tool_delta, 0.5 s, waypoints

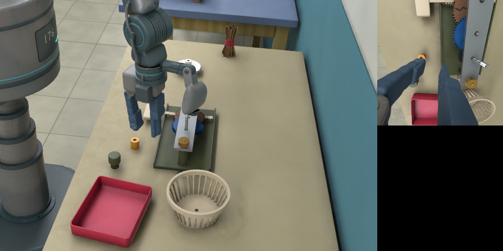R -44 695 902, 6 100 -3, 91 -6 -41, 33. Camera 771, 3 60 80, 100 -5 0

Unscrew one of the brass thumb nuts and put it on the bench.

R490586471486499510500
